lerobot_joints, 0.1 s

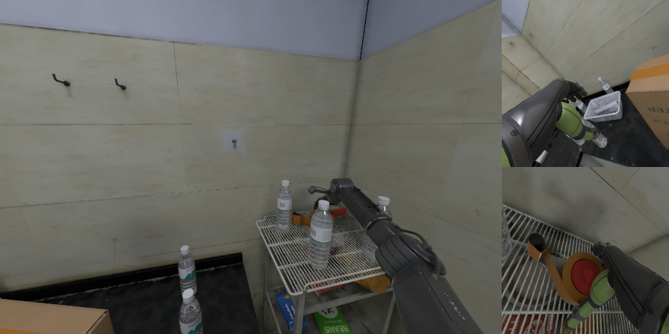R joints 78 62 -50 41 60 -67 9, 553 -674 1070, 2 3 -100, 83 -56 0, 96, tips 16 -32 111, 21 126 111, 4 124 113, -12 123 111, -29 119 91. L joints 20 41 36 121 43 -89 2, 454 480 1159, 50 9 -86, -85 -15 -51, 75, tips 15 -2 124, 21 -91 126, 4 -92 126, -12 -92 121, -27 -90 109. Torso joints 466. Base. Head -29 14. Camera 104 -47 1486, 85 -48 -24, -49 -87 0
{"right_j1.pos": 78.1, "right_j2.pos": 61.9, "right_j3.pos": -50.5, "right_j4.pos": 41.3, "right_j5.pos": 60.3, "right_j6.pos": -67.3, "right_j7.pos": 9.2, "right_grip.pos": 100, "right_thumb_x.pos": 16.0, "right_thumb_y.pos": -32.5, "right_thumb_z.pos": 111.5, "right_index_x.pos": 21.3, "right_index_y.pos": 126.0, "right_index_z.pos": 110.5, "right_middle_x.pos": 4.5, "right_middle_y.pos": 123.8, "right_middle_z.pos": 113.2, "right_ring_x.pos": -11.9, "right_ring_y.pos": 122.8, "right_ring_z.pos": 111.2, "right_little_x.pos": -28.7, "right_little_y.pos": 118.7, "right_little_z.pos": 90.6, "left_j1.pos": 20.1, "left_j2.pos": 40.7, "left_j3.pos": 36.2, "left_j4.pos": 121.4, "left_j5.pos": 42.9, "left_j6.pos": -88.7, "left_j7.pos": 1.9, "left_grip.pos": 78, "left_thumb_x.pos": 14.9, "left_thumb_y.pos": -2.0, "left_thumb_z.pos": 124.2, "left_index_x.pos": 21.1, "left_index_y.pos": -91.5, "left_index_z.pos": 125.8, "left_middle_x.pos": 4.0, "left_middle_y.pos": -91.8, "left_middle_z.pos": 125.8, "left_ring_x.pos": -12.2, "left_ring_y.pos": -91.7, "left_ring_z.pos": 121.2, "left_little_x.pos": -27.2, "left_little_y.pos": -90.4, "left_little_z.pos": 108.7, "t1.pos": 466.2, "forward.pos": 0.0, "left.pos": 0.0, "turn_left.pos": 0.0, "pan.pos": -29.3, "tilt.pos": 13.6}

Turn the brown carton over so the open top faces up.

{"right_j1.pos": 78.1, "right_j2.pos": 61.9, "right_j3.pos": -50.5, "right_j4.pos": 41.4, "right_j5.pos": 60.3, "right_j6.pos": -67.3, "right_j7.pos": 9.2, "right_grip.pos": 100, "right_thumb_x.pos": 15.1, "right_thumb_y.pos": -31.7, "right_thumb_z.pos": 111.7, "right_index_x.pos": 21.4, "right_index_y.pos": 124.5, "right_index_z.pos": 112.1, "right_middle_x.pos": 4.6, "right_middle_y.pos": 124.1, "right_middle_z.pos": 112.9, "right_ring_x.pos": -12.8, "right_ring_y.pos": 124.2, "right_ring_z.pos": 109.9, "right_little_x.pos": -29.1, "right_little_y.pos": 119.9, "right_little_z.pos": 89.3, "left_j1.pos": 20.1, "left_j2.pos": 40.7, "left_j3.pos": 36.2, "left_j4.pos": 121.4, "left_j5.pos": 42.9, "left_j6.pos": -88.7, "left_j7.pos": 1.9, "left_grip.pos": 78, "left_thumb_x.pos": 14.6, "left_thumb_y.pos": -2.0, "left_thumb_z.pos": 124.0, "left_index_x.pos": 21.1, "left_index_y.pos": -91.6, "left_index_z.pos": 125.8, "left_middle_x.pos": 4.0, "left_middle_y.pos": -92.0, "left_middle_z.pos": 125.8, "left_ring_x.pos": -12.1, "left_ring_y.pos": -91.9, "left_ring_z.pos": 121.2, "left_little_x.pos": -28.1, "left_little_y.pos": -93.7, "left_little_z.pos": 108.1, "t1.pos": 466.2, "forward.pos": 0.1, "left.pos": 0.0, "turn_left.pos": 0.0, "pan.pos": -29.2, "tilt.pos": 13.7}
